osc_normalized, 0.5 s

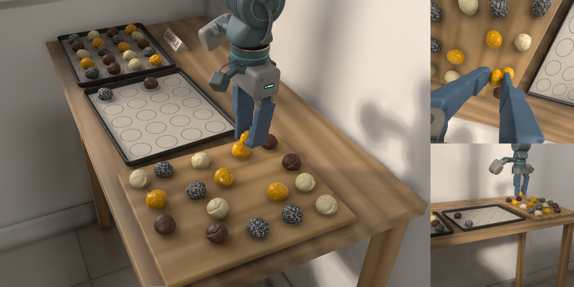R 688 14 76, -1 0 -100, -7 100 0, 25. Camera 353 -584 555, 34 73 -59, 91 -42 0

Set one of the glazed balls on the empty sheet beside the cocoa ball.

[-0.026, 0.747, 0.048, 0.000, 0.000, 0.000, 0.51]
